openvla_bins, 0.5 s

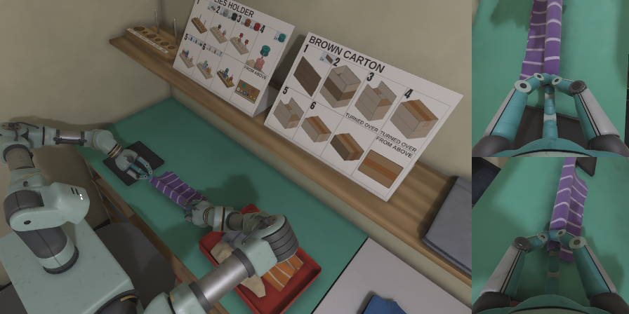R -171 207 1164, -55 4 83, 72 -48 50, 0, tips 0 -5 147, 6 1 147, -1 10 146. L -365 82 1270, 67 63 38, -22 67 -71, 0, tips 0 3 147, 6 -4 148, -8 -6 149. Base. Camera 1043, 6 -70 -71

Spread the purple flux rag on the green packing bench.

106 153 119 139 141 82 73 128 128 128 128 128 128 128 128 128 107 154 119 162 136 144 78 128 128 128 128 128 128 128 128 128 128 128 128
